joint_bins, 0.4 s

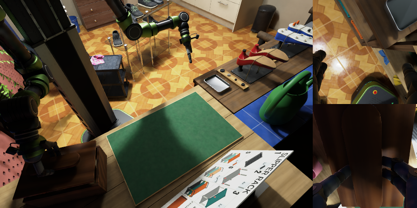R joints 27 -16 130 -12 -71 -165, 382 -397 197, 6 -6 -100, -74 67 -9, 46, tips 0 -29 144, 12 33 147, -12 33 146. L joints 63 15 76 50 -102 60, 402 590 88, 31 3 -95, 52 -84 15, 126, tips 0 75 145, 12 -74 147, -12 -74 147. Torso joints 697. Base. Camera 861 -326 780, -43 48 -76, 80 60 -8

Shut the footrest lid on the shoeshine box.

129 127 116 128 138 130 63 128 128 128 128 128 128 128 128 128 128 128 128 128 128 128 255 128 128 128 128 128 128 128 128 128 128 128 128 128
